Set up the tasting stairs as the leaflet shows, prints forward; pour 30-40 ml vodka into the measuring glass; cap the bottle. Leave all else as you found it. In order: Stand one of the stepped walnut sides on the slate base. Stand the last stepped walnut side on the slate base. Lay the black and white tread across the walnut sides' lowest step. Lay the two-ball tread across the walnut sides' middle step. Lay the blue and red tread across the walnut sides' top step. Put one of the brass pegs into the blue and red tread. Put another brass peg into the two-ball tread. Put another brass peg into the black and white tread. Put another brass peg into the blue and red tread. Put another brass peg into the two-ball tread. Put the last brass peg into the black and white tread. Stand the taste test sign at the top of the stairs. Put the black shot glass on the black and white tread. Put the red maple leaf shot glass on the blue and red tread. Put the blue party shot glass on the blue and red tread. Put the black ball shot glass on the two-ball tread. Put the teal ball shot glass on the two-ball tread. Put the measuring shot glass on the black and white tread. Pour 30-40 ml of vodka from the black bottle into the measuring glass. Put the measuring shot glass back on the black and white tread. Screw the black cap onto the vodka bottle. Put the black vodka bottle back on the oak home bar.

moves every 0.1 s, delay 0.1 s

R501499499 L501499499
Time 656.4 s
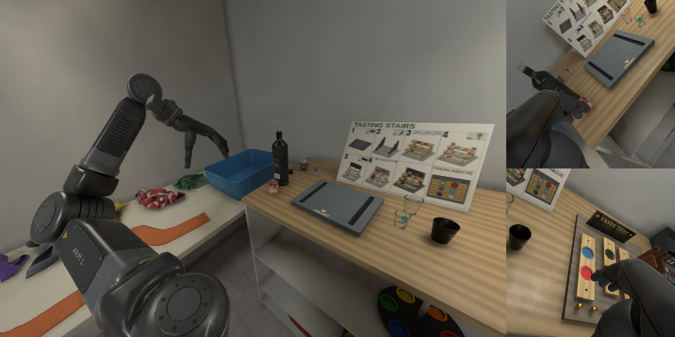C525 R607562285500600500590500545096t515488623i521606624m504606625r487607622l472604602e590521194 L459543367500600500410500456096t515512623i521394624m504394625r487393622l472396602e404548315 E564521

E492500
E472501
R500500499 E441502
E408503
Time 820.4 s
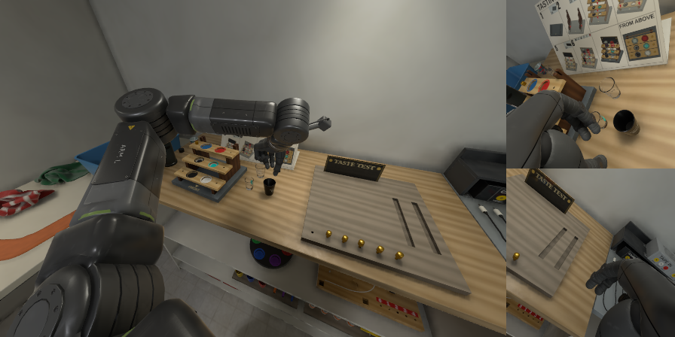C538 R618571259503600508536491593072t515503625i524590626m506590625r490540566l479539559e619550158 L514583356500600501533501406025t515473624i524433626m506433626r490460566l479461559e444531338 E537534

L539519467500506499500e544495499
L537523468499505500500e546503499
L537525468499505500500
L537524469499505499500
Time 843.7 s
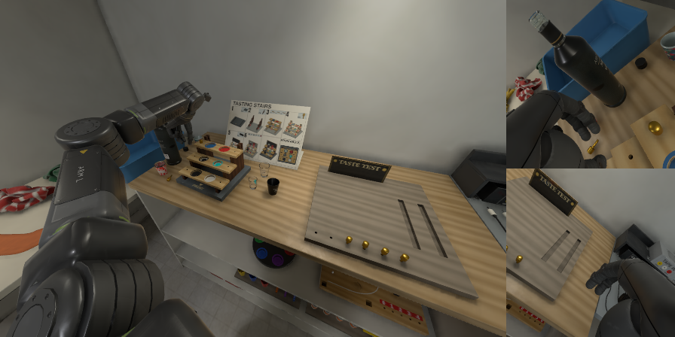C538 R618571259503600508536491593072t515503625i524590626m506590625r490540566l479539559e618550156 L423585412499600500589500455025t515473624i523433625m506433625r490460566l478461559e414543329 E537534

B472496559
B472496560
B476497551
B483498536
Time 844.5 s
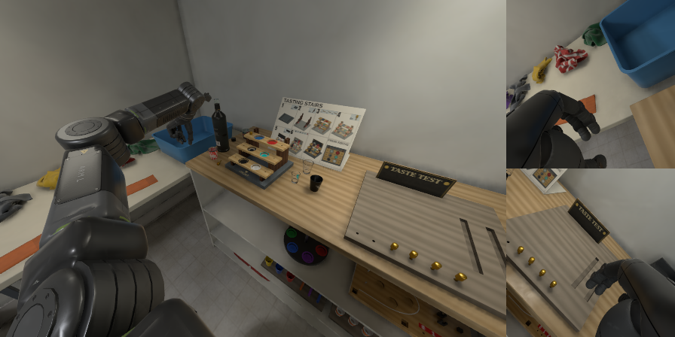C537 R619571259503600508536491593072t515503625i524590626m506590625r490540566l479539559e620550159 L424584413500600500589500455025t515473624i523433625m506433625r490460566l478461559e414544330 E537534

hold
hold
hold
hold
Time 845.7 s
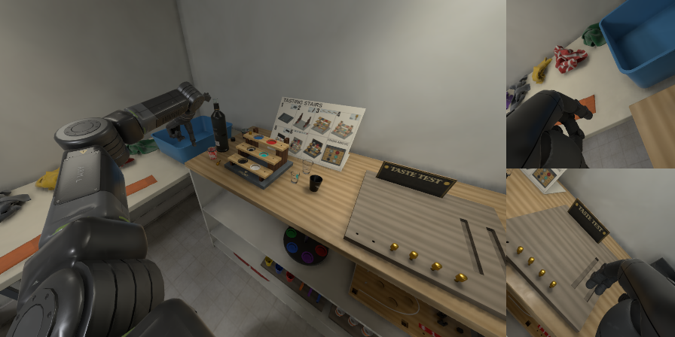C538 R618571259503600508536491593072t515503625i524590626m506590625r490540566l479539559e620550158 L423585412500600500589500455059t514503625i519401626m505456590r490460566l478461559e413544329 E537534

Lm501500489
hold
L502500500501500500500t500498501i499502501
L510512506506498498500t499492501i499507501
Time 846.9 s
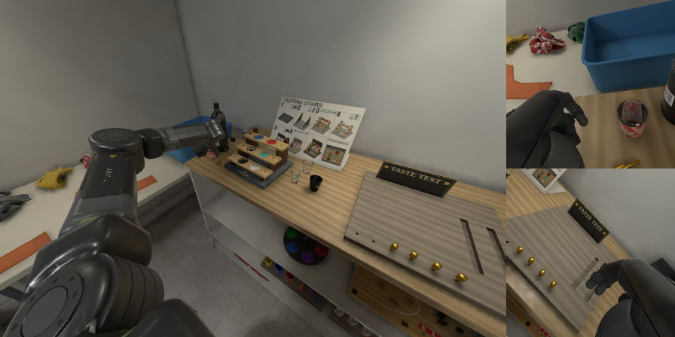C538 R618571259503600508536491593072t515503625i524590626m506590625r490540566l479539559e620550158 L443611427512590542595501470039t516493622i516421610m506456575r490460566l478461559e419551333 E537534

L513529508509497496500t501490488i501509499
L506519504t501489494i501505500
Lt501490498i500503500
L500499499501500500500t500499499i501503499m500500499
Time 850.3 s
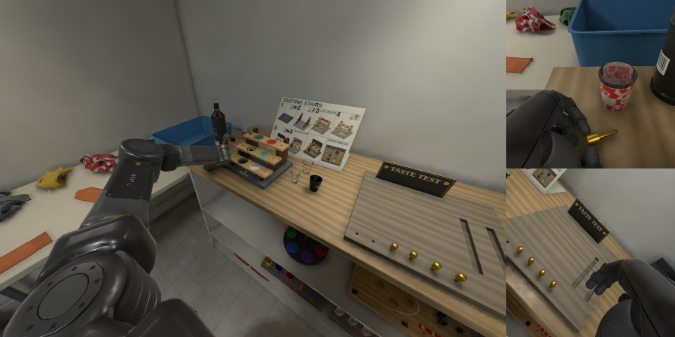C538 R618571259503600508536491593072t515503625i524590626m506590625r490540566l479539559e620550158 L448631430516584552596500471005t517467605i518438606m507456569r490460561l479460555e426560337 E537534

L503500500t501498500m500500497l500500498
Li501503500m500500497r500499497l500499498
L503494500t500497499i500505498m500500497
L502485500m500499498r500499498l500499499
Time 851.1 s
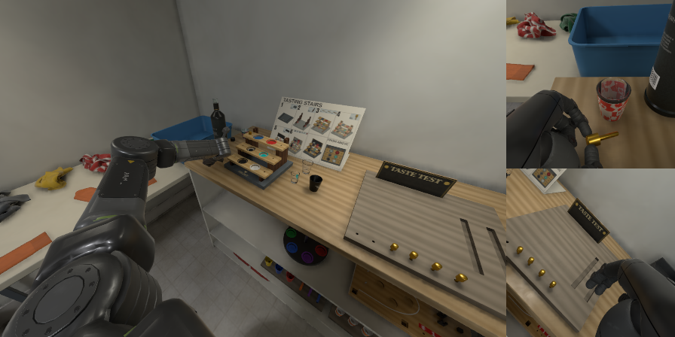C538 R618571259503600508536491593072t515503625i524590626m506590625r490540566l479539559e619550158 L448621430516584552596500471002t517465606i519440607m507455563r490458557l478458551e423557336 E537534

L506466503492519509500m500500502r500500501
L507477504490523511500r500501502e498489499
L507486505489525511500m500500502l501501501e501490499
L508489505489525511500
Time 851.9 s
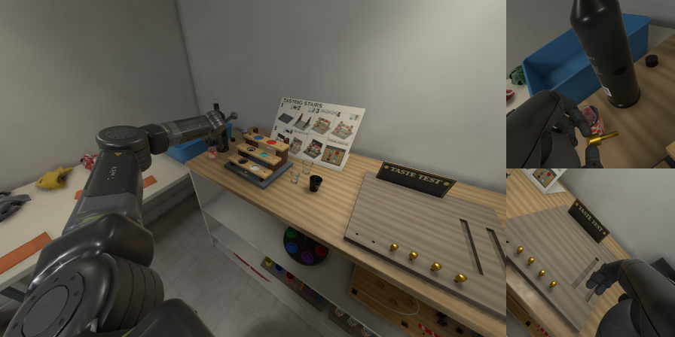C538 R618571259503600508536491593072t515503625i524590626m506590625r490540566l479539559e620550158 L454604432512598518560508420003t518466606i518440607m507455566r490458558l479459553e423550335 E537534

L510493503494525514500t500497499i501503499
L510492503496526515500t500496498i501504498
Re500500501 L509493502498526515500m500500499r499499499l500499499e507494502
L510493501499525515500t501495498i501505498m500500498
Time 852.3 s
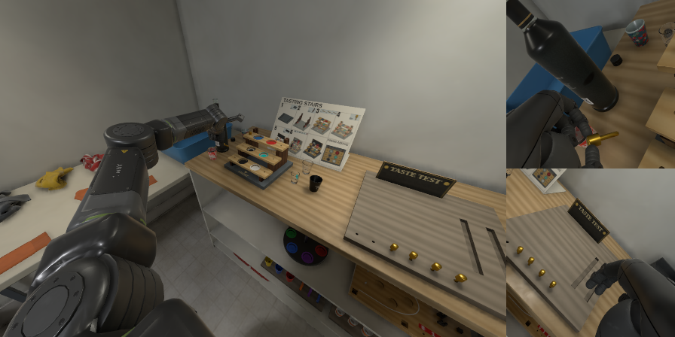C538 R618571259503600508536491593072t515503625i524590626m506590625r490540566l479539559e619550158 L457602433496600507526508404003t517466606i519440607m507455566r490458558l479459553e426549337 E537534

L510493501500525516500t501494498r499499498
L510493500501525516500t501494497i501506497m500500498l500500499
L510493500503526515500t501493497
L509493500505525514500
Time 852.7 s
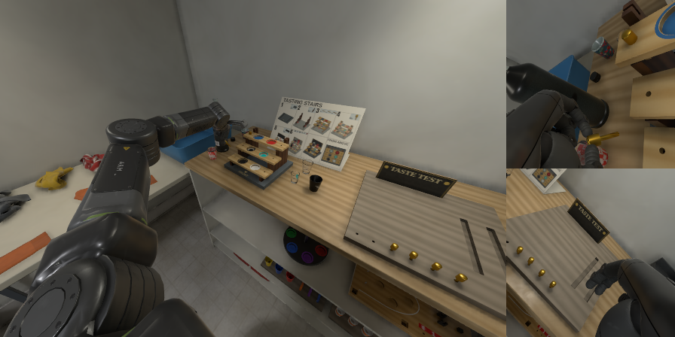C538 R618571259503600508536491593072t515503625i524590626m506590625r490540566l479539559e619550158 L460599434477597511488509401002t518465606i519441607m507455564r489457557l478458552e428547337 E537534

L508494500506525514500
L508494499507525514500
L508494499508525513500
L507494499509525512500e487500494
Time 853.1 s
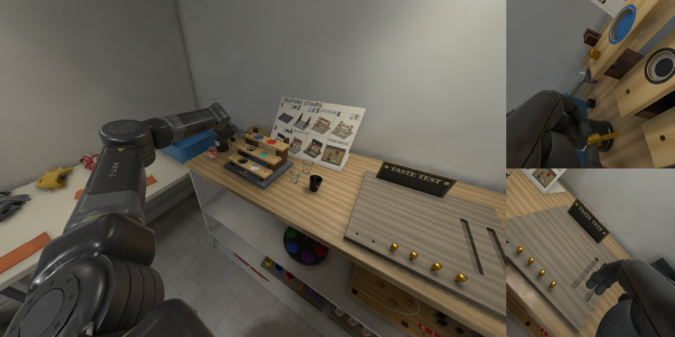C538 R618571259503600508536491593072t515503625i524590626m506590625r490540566l479539559e619550158 L464597435465589530451510413002t518465606i519441607m507455563r489457556l478459551e425547336 E537534

L507495499511525511500e486501494
L506495499512525509500e484504493
L506495498513525509500e484506493
L506495499513525508500e486503492
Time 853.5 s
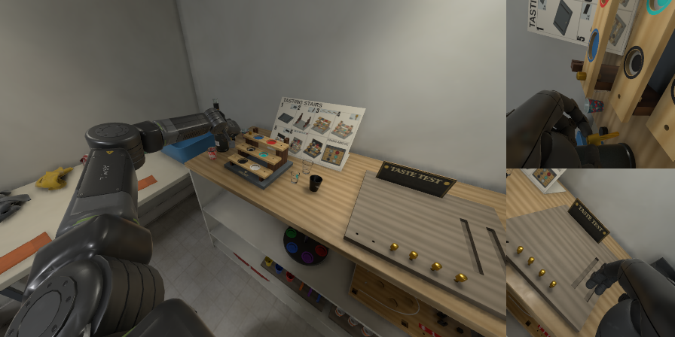C538 R618571259503600508536491593072t515503625i524590626m506590625r490540566l479539559e619550158 L466595436465578552425510435002t518465606i519441607m507455563r489457556l478459551e419548333 E537534

L507496500512523507500e490502494
L507496500511520506500e494503497
L508496501510519506500e495507498
Re500500499 L517496504510517505500e504511504
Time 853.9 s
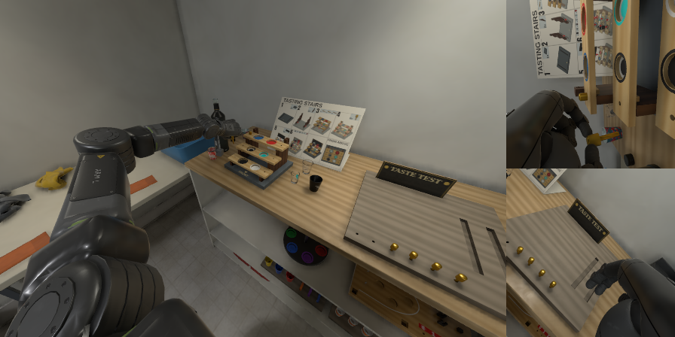C538 R618571259503600508536491593072t515503625i524590626m506590625r490540566l479539559e620550158 L470592437481562576405509469002t518465606i519441607m507455563r489457556l478459551e414550331 E537534

L527497508509516505500
L527504507506511504500
L518511505
L507509501
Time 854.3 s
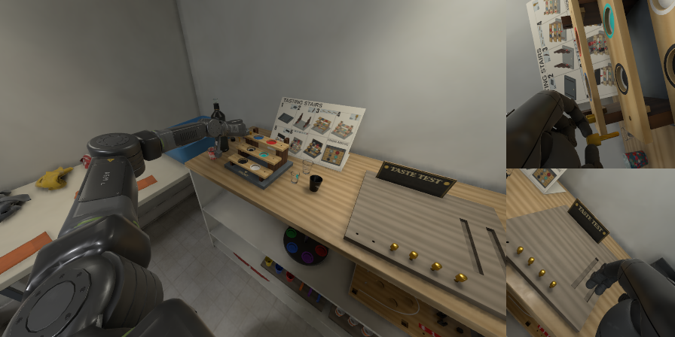C538 R618571259503600508536491593072t515503625i524590626m506590625r490540566l479539559e619550158 L479592440495552585401505491002t518465606i519441607m507455563r489457556l478459551e418554333 E537534

L501503499
hold
L500499499
hold
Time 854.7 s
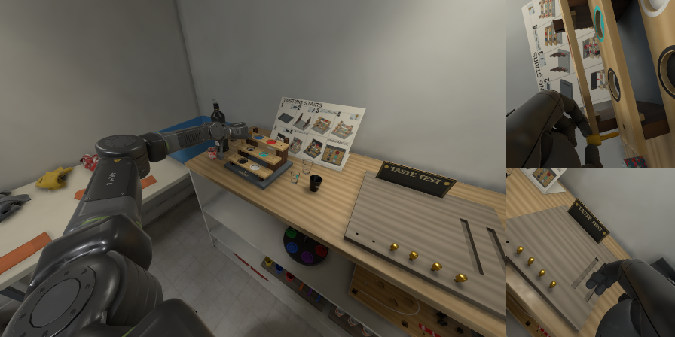C538 R618571259503600508536491593072t515503625i524590626m506590625r490540566l479539559e619550158 L481595441495551586400504492002t518465606i519441607m507455563r489457556l478459551e420555334 E537534

hold
L502500499498501500500
L504501499496501500500
L504502499497500500500
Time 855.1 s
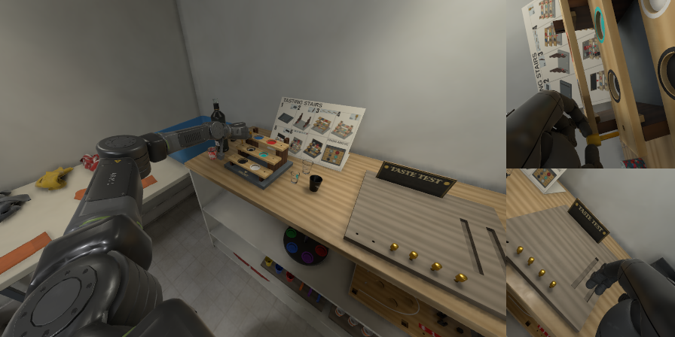C538 R618571259503600508536491593072t515503625i524590626m506590625r490540566l479539559e619550158 L482595441496553585400504492002t518465606i519441607m507455563r489457556l478459551e420556334 E537534

L502501499
hold
hold
L499501499501500499500
L499502499
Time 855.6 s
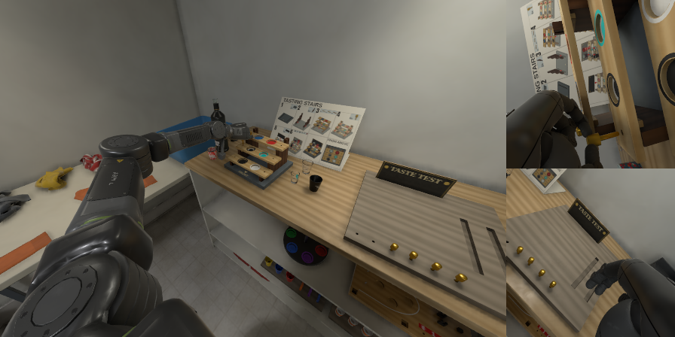C538 R618571259503600508536491593072t515503625i524590626m506590625r490540566l479539559e619550158 L482596441495554584400504492002t518465606i519441607m507455563r489457556l478459551e421556335 E537534

L499502499
hold
L500499500
hold
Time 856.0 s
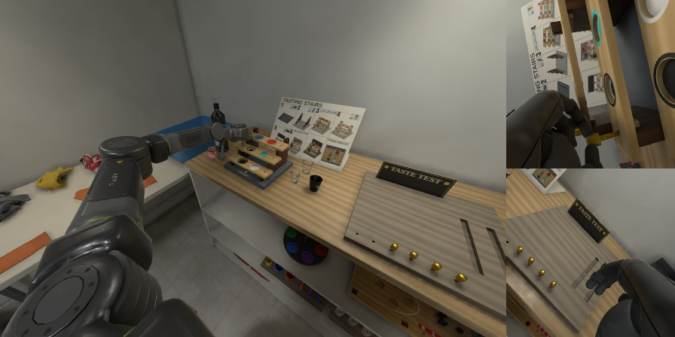C538 R618571259503600508536491593072t515503625i524590626m506590625r490540566l479539559e619550158 L482597441496554584400505492002t518465606i519441607m507455563r489457556l478459551e420557335 E537534

L500500500
L499500499
L499499498
L499499497
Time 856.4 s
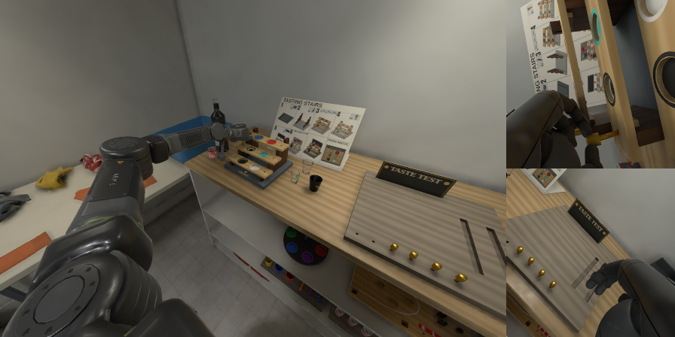C538 R618571259503600508536491593072t515503625i524590626m506590625r490540566l479539559e619550158 L482597441496554584400505492002t518465606i519441607m507455563r489457556l478459551e421557335 E537534

L500499498
L501499498
L502499500
L502499501
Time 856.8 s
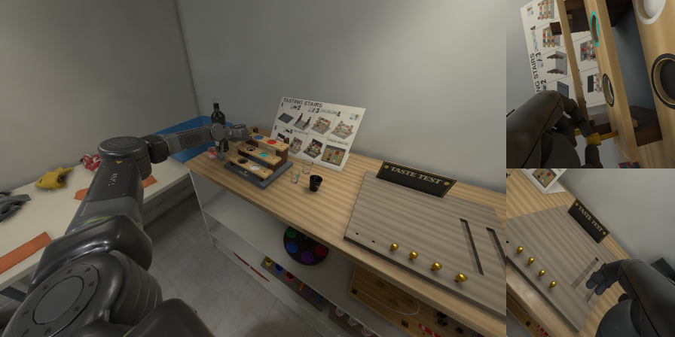C538 R618571259503600508536491593072t515503625i524590626m506590625r490540566l479539559e619550158 L482597440496554584400505492002t518465606i519441607m507455563r489457556l478459551e420557334 E537534

hold
L499499499
L499499499
hold
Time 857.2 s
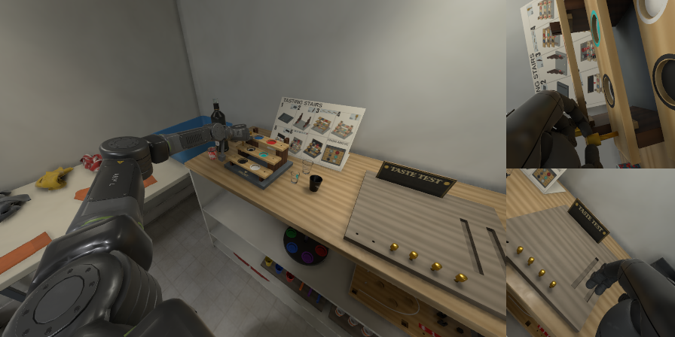C538 R618571259503600508536491593072t515503625i524590626m506590625r490540566l479539559e619550158 L482597441496554584400505492002t518465606i519441607m507455563r489457556l478459551e420557335 E537534

hold
L500500499
hold
hold
hold
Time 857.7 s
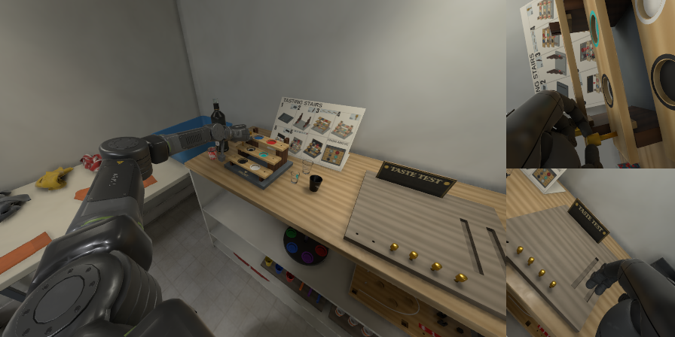C538 R618571259503600508536491593072t515503625i524590626m506590625r490540566l479539559e619550158 L482598441496554584400505492002t518465606i519441607m507455563r489457556l478459551e420557335 E537534

L500500500
hold
L500500499
hold
hold
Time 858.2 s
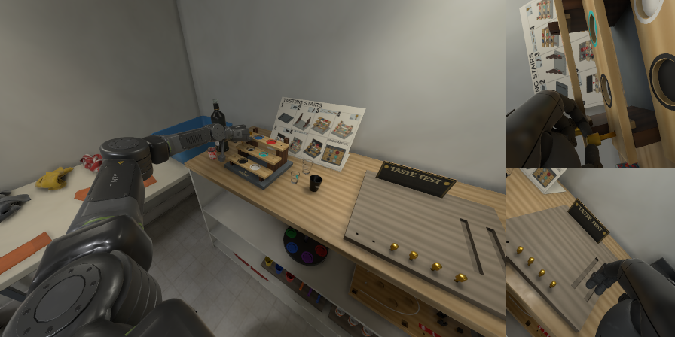C538 R618571259503600508536491593072t515503625i524590626m506590625r490540566l479539559e619550158 L482598441496554584400505492002t518465606i519441607m507455563r489457556l478459551e420557335 E537534

hold
L500500499
L500501500
L500502500
L501503499
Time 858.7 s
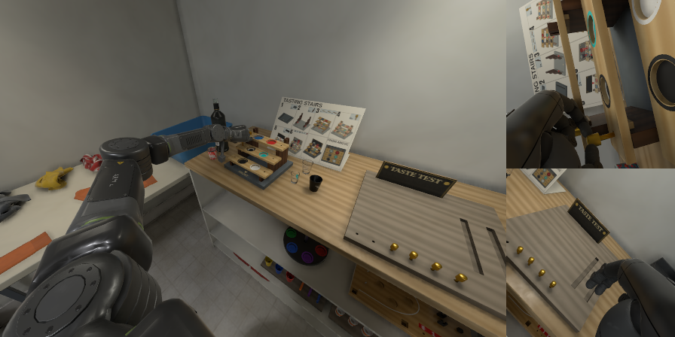C538 R618571259503600508536491593072t515503625i524590626m506590625r490540566l479539559e619550158 L482599441496554584400505492002t518465606i519441607m507455563r489457556l478459551e420558335 E537534

L500504499
L500504499
L500506499
L500508499500500500500
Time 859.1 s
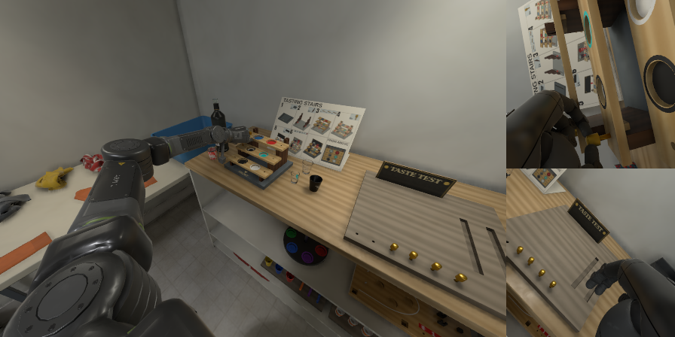C538 R618571259503600508536491593072t515503625i524590626m506590625r490540566l479539559e619550158 L482600441496554584400505492002t517465606i519441607m507455563r489457556l478459551e421558335 E537534

hold
hold
hold
Lt501497499i500504499
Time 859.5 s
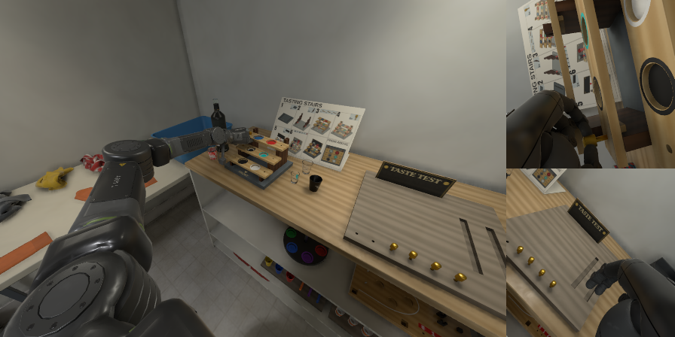C537 R618571259503600508536491593072t515503625i524590626m506590625r490540566l479539559e619550158 L482601441496553585401506492002t517465605i519440607m507455563r489457556l478459551e421559335 E537534

Lt501500500i500501500
Lt500501500i500499500
Lt500502501i500498500
Lt500503500i500497499
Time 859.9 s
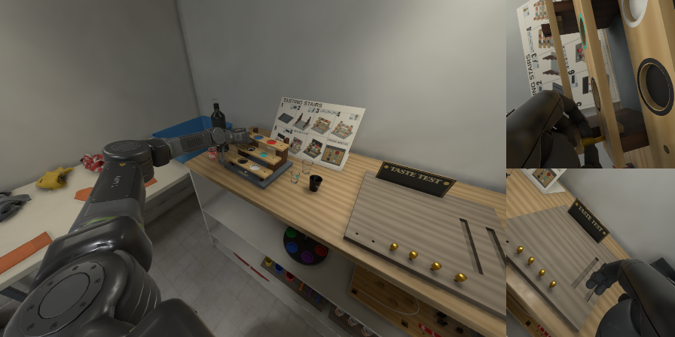C538 R618571259503600508536491593072t515503625i524590626m506590625r490540566l479539559e619550158 L482602441496554584400505492003t517466606i518440607m507455563r489457556l478459551e421559335 E537534

Lt500503501i500497500
Lt500506501i499495500m500501504r500501502l500501501
Lm500502507r500502506l501502505
Lt500504500i499496500m500501509r500501505l500501504
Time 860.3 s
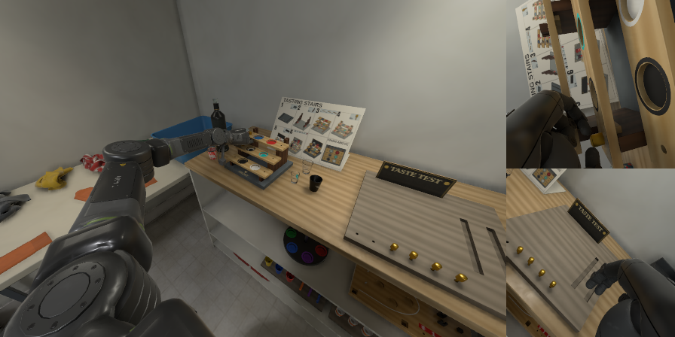C538 R618571259503600508536491593072t515503625i524590626m506590625r490540566l479539559e619550158 L482602441496554584400505492008t517469606i518436607m507456563r490458556l478459551e421559335 E537534

hold
Lm500499504r500500502l500500502
Lm500500502
Li500500501r500500502
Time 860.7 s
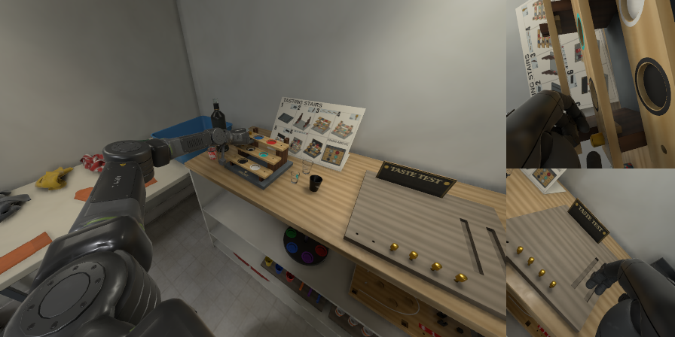C538 R618571259503600508536491593072t515503625i524590626m506590625r490540566l479539559e619550158 L482602441496554584400505492014t517473607i517432607m507457572r490459562l478460556e421559335 E537534

Lm500500501r500500502l501500502
L499497498
L499495496r500500502
L498493494l500500501
L497492493
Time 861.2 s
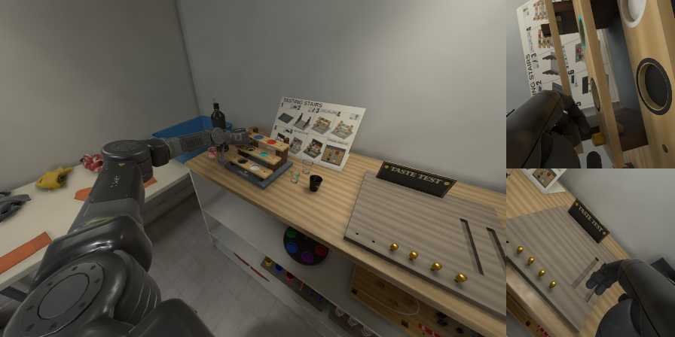C538 R618571259503600508536491593072t515503625i524590626m506590625r490540566l479539559e619550158 L482601440496554584400505492014t517473607i517432608m507457574r490459564l479460558e420559334 E537534

L497493493r500501501
hold
hold
hold
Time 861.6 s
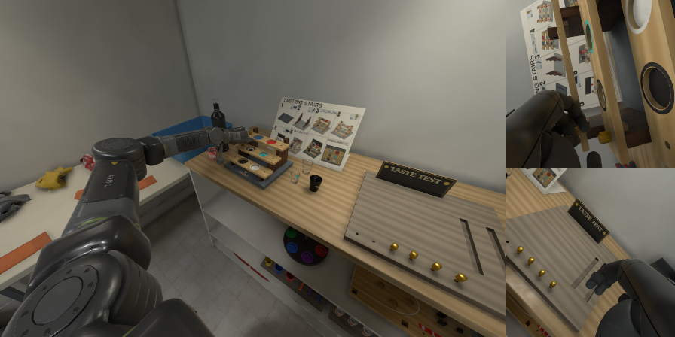C538 R618571259503600508536491593072t515503625i524590626m506590625r490540566l479539559e619550158 L481599438496554584400505492014t517473607i517432608m507456574r490460566l478461559e418557333 E537534

L500496498
L499492495e496493498
L497485492e492488495
L496481489
